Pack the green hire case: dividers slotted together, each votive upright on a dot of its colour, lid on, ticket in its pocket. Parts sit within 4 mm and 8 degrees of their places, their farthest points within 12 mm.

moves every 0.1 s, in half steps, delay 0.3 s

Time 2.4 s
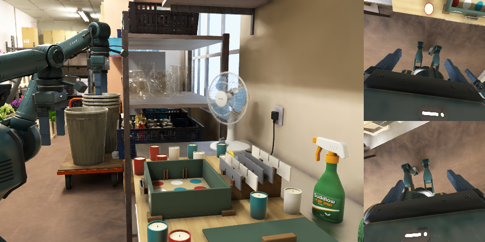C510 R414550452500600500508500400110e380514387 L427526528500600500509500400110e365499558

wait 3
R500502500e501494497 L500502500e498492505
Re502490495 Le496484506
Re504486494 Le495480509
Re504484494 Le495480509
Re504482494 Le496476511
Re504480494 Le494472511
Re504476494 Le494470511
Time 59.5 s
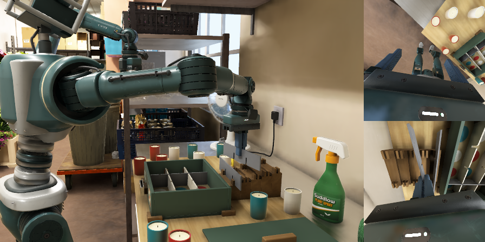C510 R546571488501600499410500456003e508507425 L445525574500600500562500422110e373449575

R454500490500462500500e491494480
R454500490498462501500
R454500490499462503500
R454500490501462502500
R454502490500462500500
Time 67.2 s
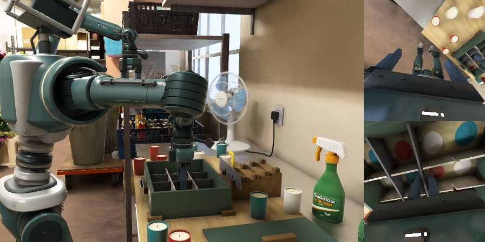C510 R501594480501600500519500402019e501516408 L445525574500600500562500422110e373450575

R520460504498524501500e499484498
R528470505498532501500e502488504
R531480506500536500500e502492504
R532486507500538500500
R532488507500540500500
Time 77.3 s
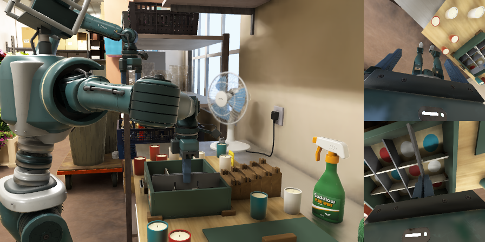C510 R503584463501600499518499402003e487518391 L445525574500600500562500422110e373450575

R500514500
R500516500
R500518500
R500518500
R501516502
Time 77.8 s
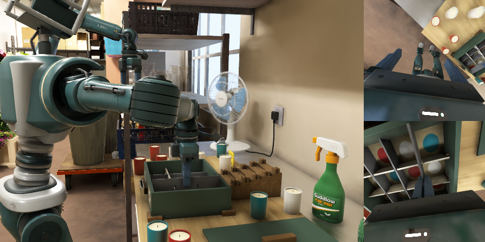C510 R504586463501600499518499402003e487518391 L445525574500600500562500422110e373450575

R501516502
R500514500
R500516500
R498516501
R498518501
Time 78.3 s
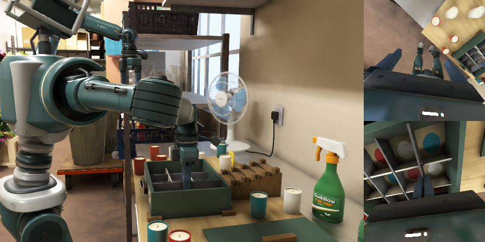C510 R504590463501600499518499402003e488519392 L445525574500600500562500422110e373450575

R498518501
R500516500
R500516500
R500518500
R500518500
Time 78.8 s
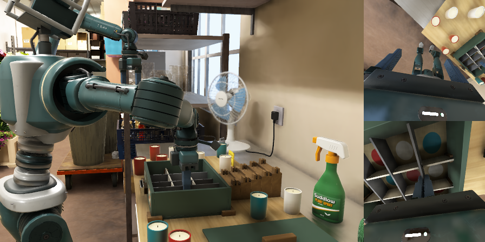C510 R504592463501600499518499402003e488519392 L445525574500600500562500422110e373450575

R500516500
R500514500
hold
hold
R500510500
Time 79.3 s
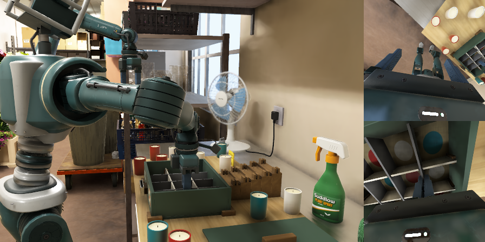C510 R504595463501600499518499402003e489519393 L445525574500600500562500422110e373450575

R500506500
R500502500
R500500500
R500498500
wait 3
R500500500500500500516
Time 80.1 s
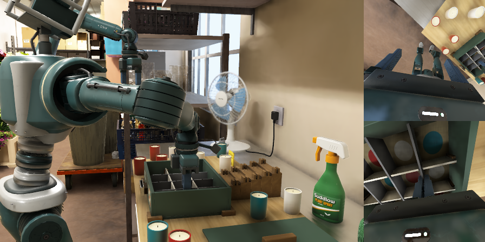C510 R504594463501600499518499402003e489519393 L445525574500600500562500422110e373450575

hold
hold
hold
R500494500
R500482500
R504464500
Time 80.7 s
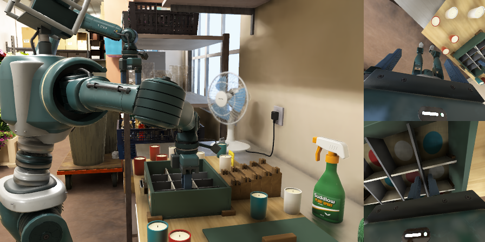C510 R504594463501600499518499402019e489519393 L445525574500600500562500422110e373450575

R514446498
R535440495500500500540
R565448492500502500540
R591462491500502500540
R603480490500504500532e520484524
